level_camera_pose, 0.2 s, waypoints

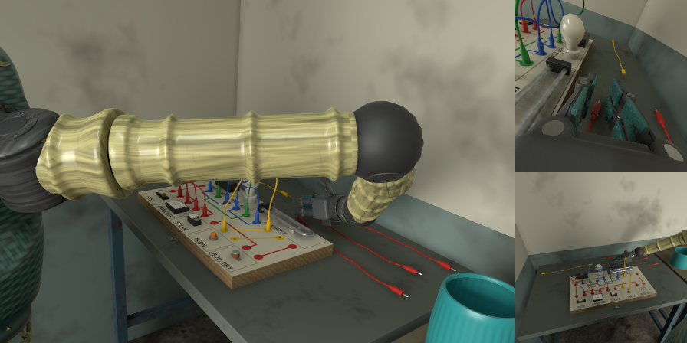R 157 508 1198, -52 32 79, 84 0 54, 25. Base. Camera 566, 2 33 95, 100 -5 0
R539627549448532579584500554025 B500500500

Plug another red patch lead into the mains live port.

R541635549453534582587501550026 B500500501
